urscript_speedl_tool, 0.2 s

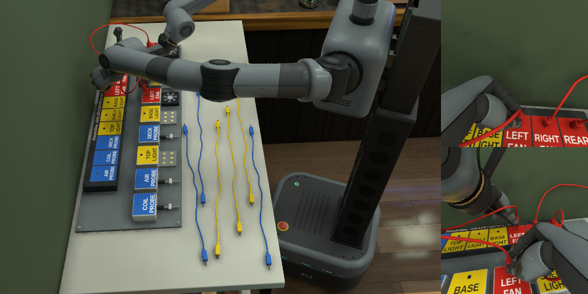R -243 957 1158, -10 82 -57, -92 14 36, 0, tips 16 38 124, 25 60 126, 6 46 121, -14 43 56. L -367 956 1166, -4 82 57, 89 -23 40, 0, tips 13 -38 125, 24 -58 127, 6 -45 122, -14 -43 55. Base. Camera 1040, 0 74 67, 100 0 0

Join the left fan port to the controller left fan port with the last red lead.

speedl(in_tool([-0.012, -0.003, 0.016, -0.10, 0.05, -0.08]), a=5) # right
rq_move(255) # right
set_thumb([0.000, 0.000, 0.000]) # right
set_index([0.000, 0.000, 0.000]) # right
set_middle([0.000, 0.000, 0.000]) # right
set_ring([0.000, 0.000, 0.000]) # right
speedl(in_tool([-0.013, -0.004, 0.017, 0.07, -0.09, 0.02]), a=5) # left
rq_move(255) # left
set_thumb([0.000, 0.000, 0.000]) # left
set_index([0.000, 0.000, 0.000]) # left
set_middle([0.000, 0.000, 0.000]) # left
set_ring([0.000, 0.000, 0.000]) # left
set_base([0.000, 0.000, 0.00])
